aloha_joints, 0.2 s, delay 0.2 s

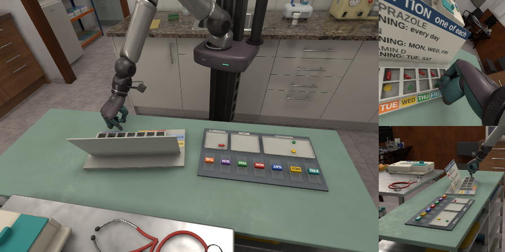R joints 30 51 16 89 -14 5 -5, 650 -158 875, 1 0 -100, 100 -9 1, 0, tips 21 44 81, 18 47 124, 6 44 74, -10 40 66, -22 39 59. Torso joints 706. Base. Camera 988 385 1414, -61 -38 -69, -50 87 -4
[0.528, 0.898, 0.285, 1.545, -0.246, 0.094, -0.090, 0.00, 0.021, 0.044, 0.081, 0.018, 0.047, 0.124, 0.006, 0.044, 0.074, -0.010, 0.040, 0.066, -0.022, 0.039, 0.059, 0.706, 0.000, 0.000, 0.000]

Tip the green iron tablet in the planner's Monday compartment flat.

[0.274, 0.770, 0.104, 1.790, -0.151, -0.062, 0.023, 0.00, 0.021, 0.044, 0.081, 0.017, 0.047, 0.124, 0.006, 0.044, 0.074, -0.010, 0.040, 0.067, -0.022, 0.039, 0.059, 0.706, 0.000, 0.000, 0.000]
